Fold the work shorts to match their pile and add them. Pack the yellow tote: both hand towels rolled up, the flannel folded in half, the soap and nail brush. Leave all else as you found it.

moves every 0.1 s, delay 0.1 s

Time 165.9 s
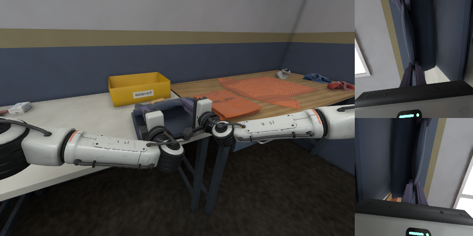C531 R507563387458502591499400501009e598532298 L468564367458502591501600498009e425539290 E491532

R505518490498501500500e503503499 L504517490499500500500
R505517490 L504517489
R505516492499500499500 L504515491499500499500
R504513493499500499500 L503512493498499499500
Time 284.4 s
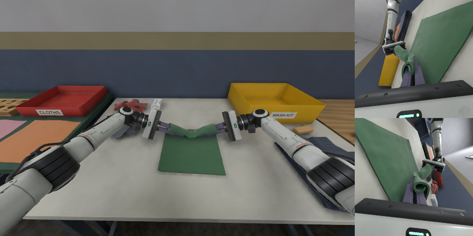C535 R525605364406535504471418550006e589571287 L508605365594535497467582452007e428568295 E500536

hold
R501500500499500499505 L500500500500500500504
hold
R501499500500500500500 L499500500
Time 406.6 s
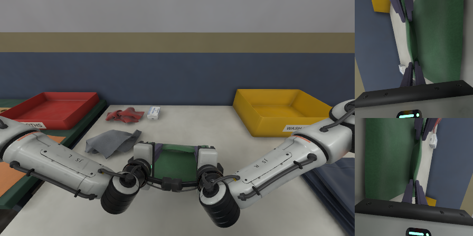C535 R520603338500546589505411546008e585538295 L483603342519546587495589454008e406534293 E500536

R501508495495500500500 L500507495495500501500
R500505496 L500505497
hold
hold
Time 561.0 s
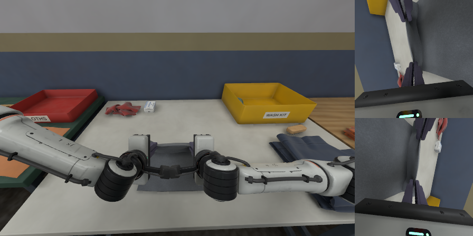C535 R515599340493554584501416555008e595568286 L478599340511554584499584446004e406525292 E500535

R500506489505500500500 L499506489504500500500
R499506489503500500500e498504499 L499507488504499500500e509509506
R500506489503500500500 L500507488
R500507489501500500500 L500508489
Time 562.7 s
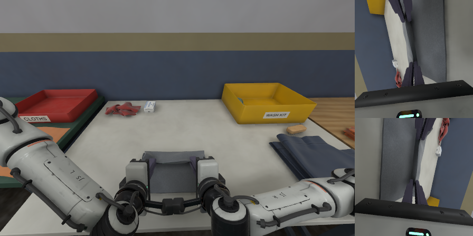C535 R515605328488550586499414551008e597573282 L478605327506551586501586449004e414535297 E500535

R500504499500496500500 L500503496501496500500
R500504499500497500500 L500503496500497500500
L500502497500498500500
R500500500500499499500
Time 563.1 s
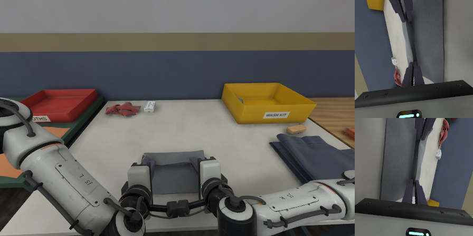C535 R515607328483550585496414550008e600572280 L478606325501550586504586450004e417538298 E500535

hold
hold
R500500500499500500508 L500499500499500499514
R500499500499500500515 L499498500499500499508
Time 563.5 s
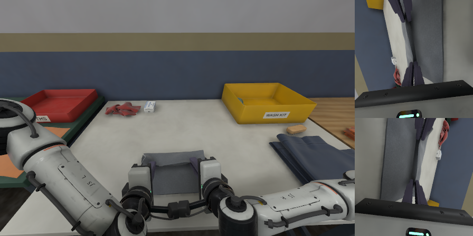C535 R515607328483550585495414550008e601572280 L478607325501550586504586450004e418539298 E500535

R500498500499500500504 L499498500499500500500
R500498500499500500510 L500499499499500500507
R500499499499500499500 L501499499499500500500
R500499499498500499511 L500499499498500500511
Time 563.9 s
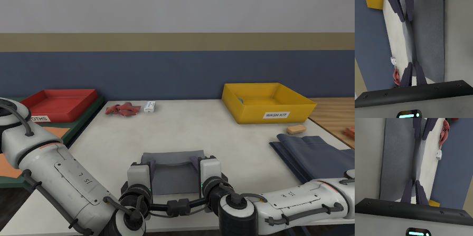C535 R515606328483552584496415552012e601571280 L478606325501552586505585448012e417538298 E500535

R500498499 L500498500
R500498499499500500500 L500498499499500500512
R501499496498500500500 L501498496498500500500e501495500
R501498493498500500500 L501498493e502496501
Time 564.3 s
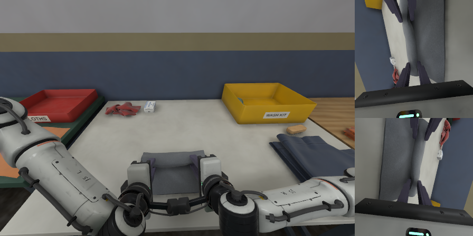C535 R515605328484554583495416554023e601570281 L478605324501554584505584446024e416537297 E500535

R501497492498500500500 L501498492498500499500e500498500
R500498492498500500505 L501498492498500499500
R501498492498500499500 L500498492498500500504
R501498492497500499504 L501498492497500500500
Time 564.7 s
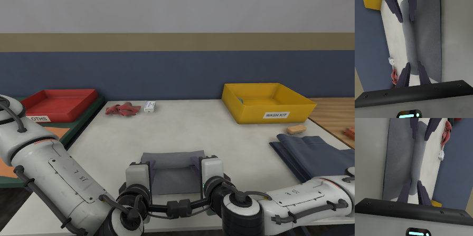C535 R515604324483556581495417556023e601570281 L478604321502556583506583444024e416536297 E500535

R500494495492500499500 L501494495492500500500
R500489499487500499500 L500490498487499499500
R500487500485500499500 L499487499485500498500
R500487499485500498505e498480510 L500486499484500498504
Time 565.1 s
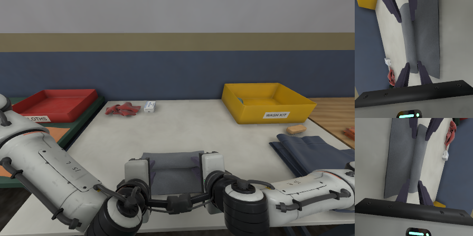C535 R516602322484565574494425565027e600567283 L478602319502565576506576435028e412532296 E500535

R500487498485500498500e495479510 L500486499484500498500
R500487500484500498507e494483509 L500488500485500498500
R500492506483500498500e493487508 L499492506484500499500
R499496513482500498500 L499496513482500499504
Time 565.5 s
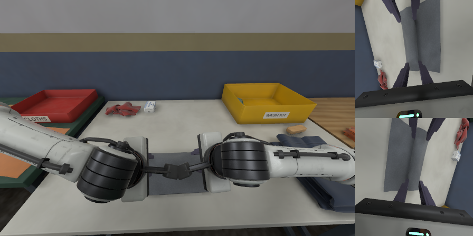C535 R516596322486581557492442581034e598559287 L478596318504581559508558419032e403525291 E500535

R498498516482500498500 L499498517482500498500
R498498516482500499504 L498498517482500497500
R498497516483500499500 L498498516482500498500
R498497516483500498500 L498497516483500498504e507499504
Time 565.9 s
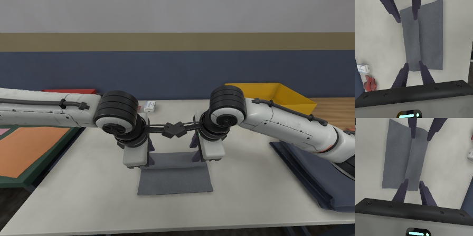C535 R515594328488594532491466594038e593554291 L478594325506594534509534406036e400524289 E500535

R498497516482500498500 L498497515483500498500e512501507
R499497515484500498500e477485510 L498496514484500498500e513504508
R500498509491500499500e486489506 L500498509490500499500
R500499503497501500505e495496502
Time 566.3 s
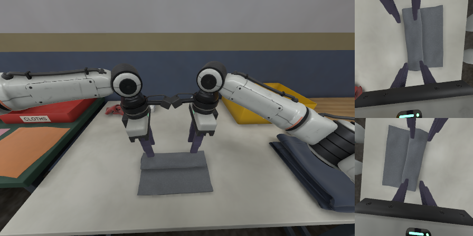C535 R514593335491599506490493599038e583549296 L477593331508599509509508401040e405526291 E500535

Re500500500
hold
R501500501501500500500 L499500500500500500500
R501500501501500500497
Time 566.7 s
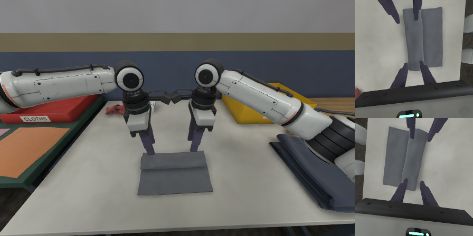C535 R514593336490599503491496599043e582548296 L477593332508599506509505401040e406526292 E500535

R500500500 L500500500
hold
hold
hold
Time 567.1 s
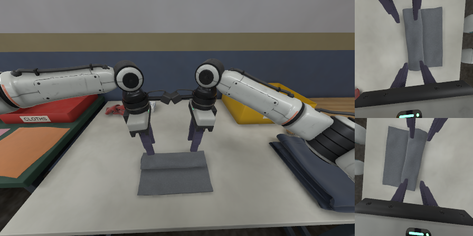C535 R514593336490599504491495599040e582548296 L477593332508599506509505401040e406526292 E500535

R500500501 L500500501
R500500503 L500500504 B497500500
R500500506 L500500506 B494500500
R500499508 L500500508 B492500500
R500499511 L500500510 B490500500
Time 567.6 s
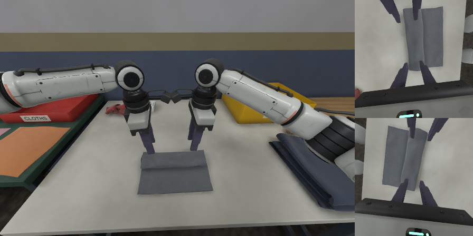C535 R514593337491599504491495599040e582548296 L477593334508600506509505401040e406526292 E500535

R500501513 L500500513 B487500500
R500500513 L500499514 B486500500
R500499514 L500499514 B485500500
R500500515 L500501515 B486500500
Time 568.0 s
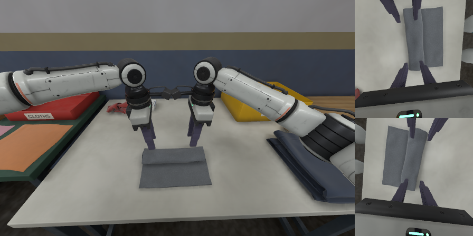C535 R514593342491599504491495599040e579547297 L477593339508600505509505401040e409527294 E500535

R500500514 L500501514 B486500500
R500500513 L500500513 B487500500
R500500512 L500500511 B489500500
R500500510 L500500509 B491500500
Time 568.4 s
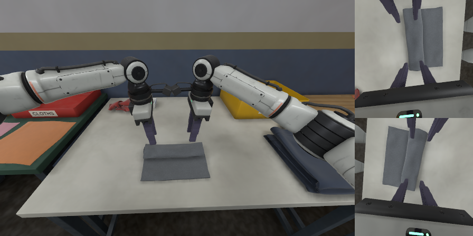C535 R514593348491599504491495599040e575546298 L477593345508600505509505401040e412528295 E500535

R500500507 L500500507 B493500500
R500500503 L500500504
R500500501
L500500501
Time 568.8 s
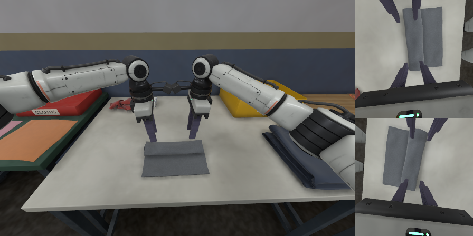C535 R514593351490599504491495599040e573545299 L477593348508599506509505401040e414528296 E500535

hold
hold
hold
hold
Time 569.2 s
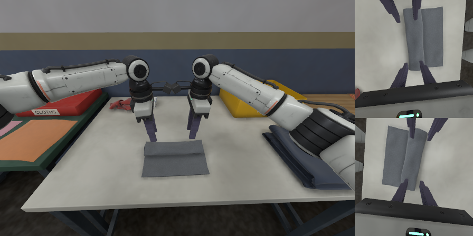C535 R514593352490599504491495599040e573545299 L477593348508599506509505401040e414528296 E500535

R501510501499501500504 L501510503499501500504
R502520503497502500500 L501520505497502500503
R502525504496503500500 L502526506496503499500
R501523503497502499500 L502524506497503499500
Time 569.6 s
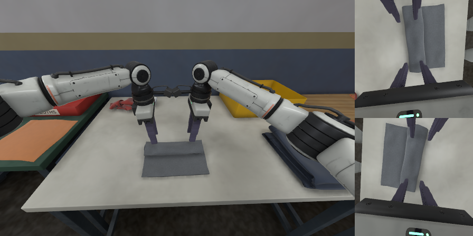C535 R515598352491600501493498600041e573547298 L477598349508600503507502400044e416531297 E500535

R501517501499501499500 L501517504
R501511500 L500511501
R500508500 L500508500
R500508500 L500508500
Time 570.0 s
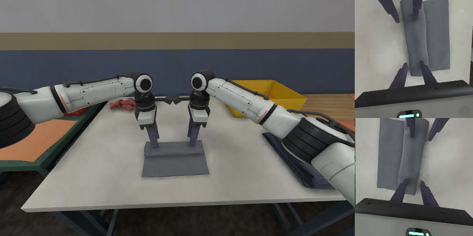C535 R515605353491600500494500600044e571550298 L478605351509600500505500400043e418535298 E500535

R500509500500500500503 L500509500
R500508500500500500503 L500509500
R500508500500500500503 L500508500
R500508500500500500492 L500508500500500500494
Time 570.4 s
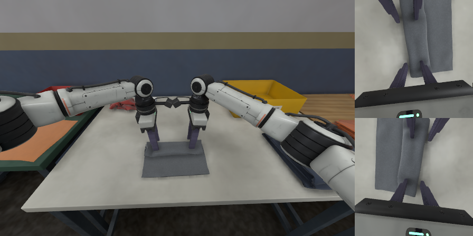C535 R515608353491600500494500600045e571552298 L478608351509600501505500400043e418537298 E500535

R500507499 L500507498
R500505499500500500491 L500505497499500500488
R501505499 L500505497
R501505498500500500493 L499505499500500501492
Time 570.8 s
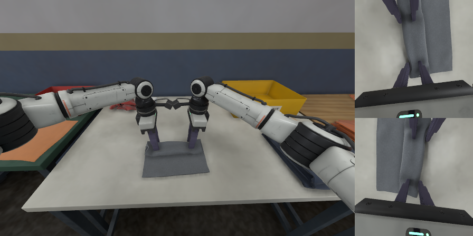C535 R515609353491600500494500600030e571553298 L478609351510600500505500400031e418538298 E500535

L499505498
R501505498500500500493 L499505498500500500494
R501505497 L499505497
R501506497499501500494 L499505498500500500492
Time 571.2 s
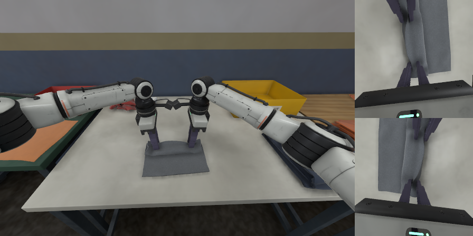C535 R515609352491600500494499600017e572553298 L478609350510600501505500400019e417538298 E500535

L499505498e498497499
R501506498499500499495 L499505497499500501493
R501506497
R501506497499500500495 L499505497499500500495
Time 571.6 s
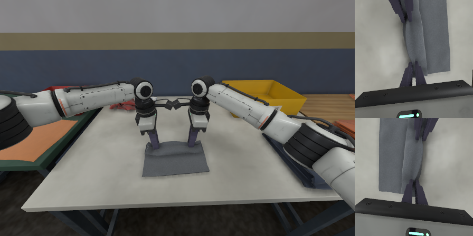C535 R515609351491600500495499600009e573553298 L478609349509600501505501400010e417536298 E500535

R502506497499500500495 L499505497499500500495
R502506497 L499505497
R502506498500500499500 L499505497500500501500
R502506498501500499500 L499504498501500501500
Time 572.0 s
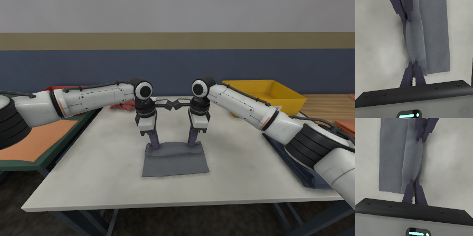C535 R515608350490600500494499600007e574554298 L478609348510600501505501400008e416536298 E500535

R501505498 L499504498501500501500
R501504499502500500500 L499503498502500501500
R501500499507500500500 L499499498507500501500
R502496498513501500500 L499495498512500501500
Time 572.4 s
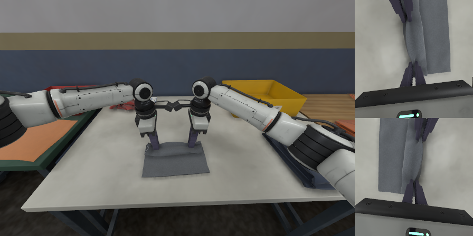C535 R515608350490599505494495600007e576554297 L478608348509599506505505400008e415536297 E500535

R502493497516501500500e525500493 L499492497515500501500
R501491497516500501500 L499490497516500501500
R500489498516500501500 L499489498516500501500
R500489498515500501500 L500489498515500501500
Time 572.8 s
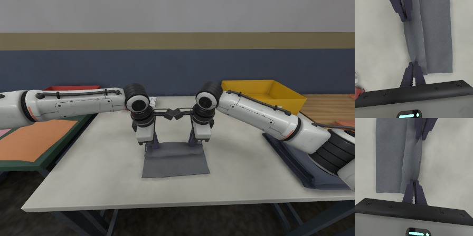C535 R516605349490596528495472596007e585555294 L478605347508596528505528404008e407532294 E500535

R500493499509500501500 L500493499510500501500
hold
hold
R500500500
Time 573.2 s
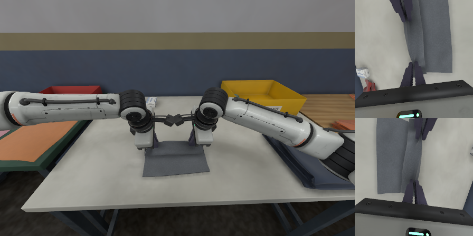C535 R515603348489592538495461592006e590556292 L478603346507592539505539408008e404530292 E500535

hold
hold
R501496500507500500500 L500497500507500500500
R501493499514500500500 L500493499514500501500
R501492498517500501500 L500491498517500501500
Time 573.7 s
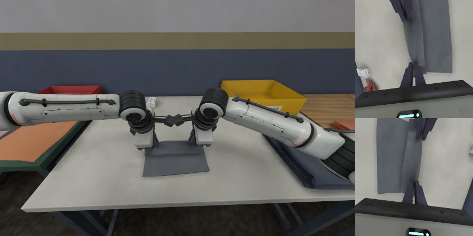C535 R516602348489590541495458591006e591556291 L478602346507590542505542409008e404530291 E500535

R500492498517500501500 L499491498517500501500
R500494497517500501500 L500493497516500501500e499499499
R500495496517500501500 L500495496516500502500e501500501
R501495495516500501500 L500495495517500502500
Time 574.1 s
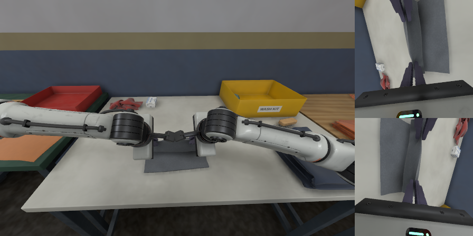C535 R516598347488577563496436577006e596558288 L478599345506577563504563423008e402530291 E500535

R501496495515500501500 L500496494516500501500
R500500493514500501500 L501500493514500501500
R501503490512500501500 L501503491512499501500
R501504489510500500500 L501504490510499501500
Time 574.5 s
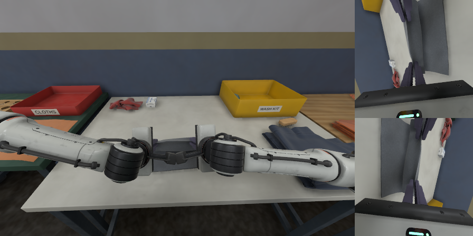C535 R516597345487560579497420560006e599563285 L478597342505560579503579439007e403533292 E500535

R501504489509500500500 L500505489509500501500
R500506489507500500500 L500506488507500500500
R501507488505500500500e501507496 L501506488505500500500
R501506487503501500500e501505498 L501506488504500501500
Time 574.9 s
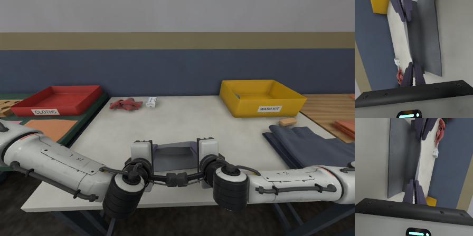C535 R516599340486549586497413549006e600568282 L479599338505550587503587450007e407539294 E500535

R501507487502501500500 L501506488504500501500
R501509488500500500500 L501509487501500500500
R501511489498500500500 L500511488498500500500
R501511489496500500500 L500511488496500500500e504503501
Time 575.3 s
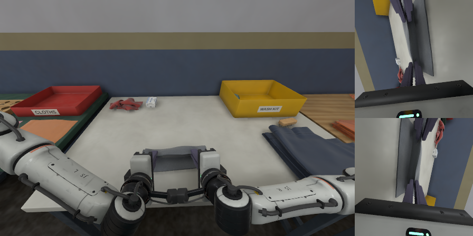C535 R516602334486546588497411546006e600571281 L479602332505546589502589454007e410543295 E500535

R501510489496500500500 L501511489496500500500
R501507493 L501507494
hold
hold
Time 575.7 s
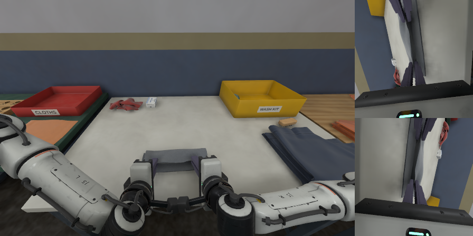C535 R517607330486550585497414550006e601573280 L479607328505550587502587450007e411545296 E500535

hold
R500499500499500500514 L499499499499499500500
R500499500499500500506 L499499499498500500504
R500499500499500500500 L500499499498500500500
R500499499498500500512 L500499499498500500510
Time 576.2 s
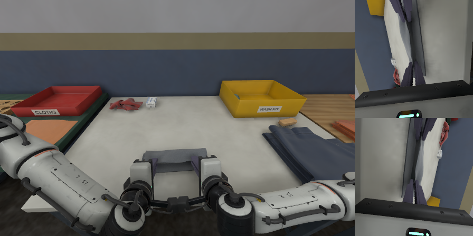C535 R516606330486551585497414551006e601573280 L479606328505551586503586449007e411545296 E500535

R501498499 L500498499
R500497499499500500511 L500498500499500500506
R500498499499500499500 L501498500498500500500
R500499499498500499500 L501498499
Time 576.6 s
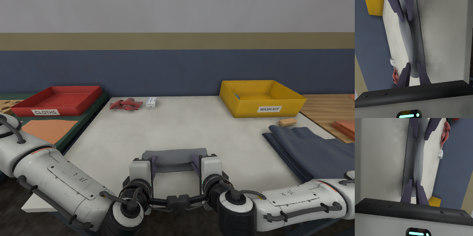C535 R517606329486553584497415553022e601572280 L479606327505553585503585447023e410544295 E500535

R500498497 L500498497499500500500
R500498495499500500500 L500499495499500500500
R500498494499500500500 L500498494498500499500
R500499493498500500504 L501499493
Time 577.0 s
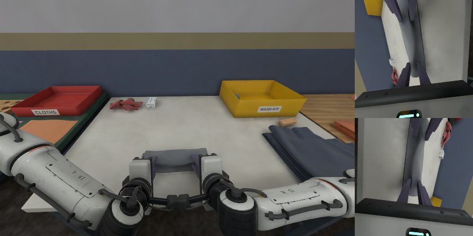C535 R517605328487555583497416555023e600571281 L479605326504554584502584445023e410543295 E500535

R500499493498500500500 L500499493498500500500
R500499493498500500500 L501499493498500500505
R501498493 L500498494
R501498494497500500500 L500498493498500500504
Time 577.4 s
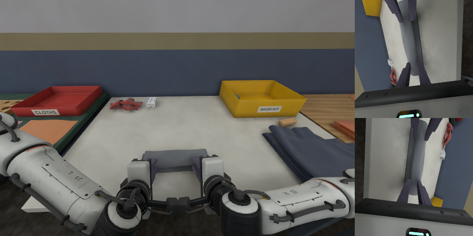C535 R517604325486557581497418557023e600572281 L479604323505557582503582443023e410543295 E500535

R500494496492501500500 L500494495492500500500
R500490499488501499503 L500490499487500500505
R500488499485500499500 L500488500485500499500
R500487499484500499500 L500487499485500499505
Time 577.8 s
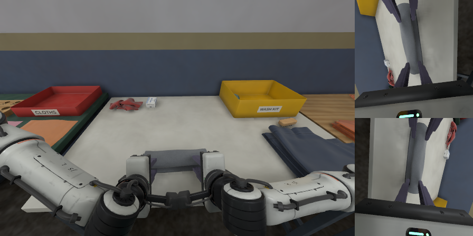C535 R517602323487565575497424565030e599569283 L479602321505565575503575434027e407540294 E500535

R500487499485500499500 L500487498485500499500e489481492
R500488500485500499504e495483509 L500488500484500499500e490482492
R500492506483500499500 L500492507483500499500
R499496513482500499500 L499496513482500499504
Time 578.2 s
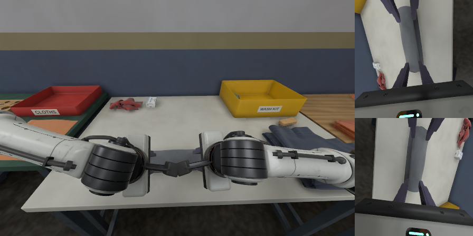C535 R517596323488581558496442581034e597562287 L479596321506581558504558419032e402531291 E500535

R499499517482500499500 L498498517482499499500
R499498517482500499504 L499498517482499498500
R499497517482500499500 L500498516482500498500
R499497517483500499500 L499497516482500499504
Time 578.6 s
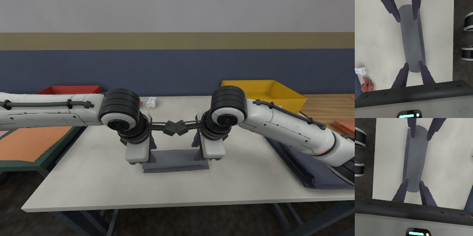C535 R517595329489594533495466594038e592557291 L479594328507594534505534406036e401530290 E500535

R499497516483500499500e480483511 L499496517483500499500
R499497515484500499500e479479511 L499497515484500499500
R499497510490500499500e487486506 L499498509490500499500
R500499504497500500505
